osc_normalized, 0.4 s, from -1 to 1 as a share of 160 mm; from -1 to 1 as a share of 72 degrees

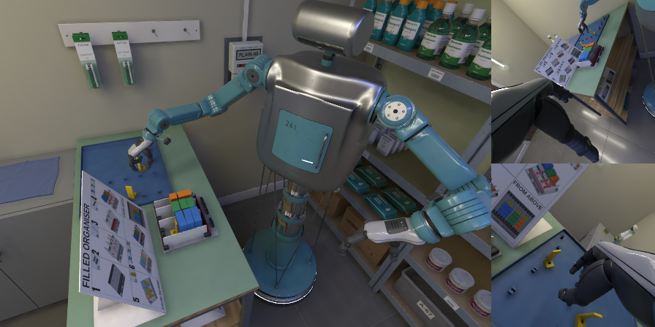R 411 -544 112, 1 2 -100, 89 -45 0, 21, tips 15 22 124, 15 72 125, 7 44 74. L 400 329 303, 0 0 -100, -42 91 0, 96, tips 15 12 123, 21 -106 124, 4 -106 125. Base. Camera 886 265 857, -66 -41 -63, -57 82 6

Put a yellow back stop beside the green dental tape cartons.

[0.452, 0.074, -0.031, 0.062, -0.052, -0.394, 0.56, 0.000, 0.000, 0.000, 0.000, 0.000, 0.000, 0.000, 0.000, 0.000, 0.000, 0.000, 0.000, 0.000, 0.000, 0.000, -1.00, 0.000, 0.000, 0.000, 0.000, 0.000, 0.000, 0.000, 0.000, 0.000, 0.000, 0.000, 0.000]
